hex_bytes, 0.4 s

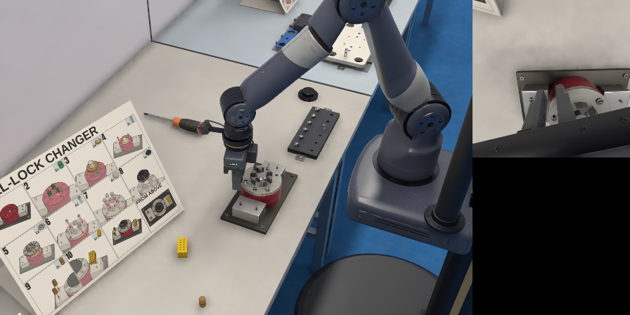R 7 992 1036, 0 100 0, 16 0 99, 17. Base. Camera 1069, 0 66 75, 100 0 0

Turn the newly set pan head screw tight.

6E775A7F87F6803B15D9C800800800
